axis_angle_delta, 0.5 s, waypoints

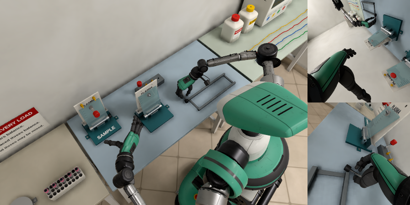R 475 -158 24, -6 4 -100, 49 87 0, 20, tips 16 29 124, 24 64 125, 6 64 125, -10 40 66, -21 39 59. L 469 327 326, 95 -18 -25, 19 98 1, 96, tips 15 27 114, 21 -121 115, 4 -122 115, -13 -122 112, -28 -117 92. Base. Camera 79 531 1201, 36 -38 -85, -76 -65 -3

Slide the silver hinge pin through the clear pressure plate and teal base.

right position: -0.1 0.1 -1.0; rotation: 0.43 -0.89 -0.15 0.1; gripper: 1.5; thumb: -0.1 0.3 0.0; index: 0.0 -0.3 0.0; middle: 0.0 -0.4 0.0; ring: 0.0 0.0 -0.1; little: 0.0 0.0 0.0
left position: 0.0 0.0 0.0; thumb: 0.0 0.1 -0.1; index: 0.0 0.0 0.0; middle: 0.0 0.0 0.0; ring: 0.0 0.0 0.0; little: 0.0 -0.2 -0.1
base: 0.0 0.0 0.0
